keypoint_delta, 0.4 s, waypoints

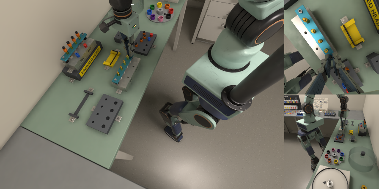R -82 488 462, 0 100 0, -77 0 64, 8. Camera 1430, -5 90 44, 100 5 0

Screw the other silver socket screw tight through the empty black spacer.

R500499500494500478506500522
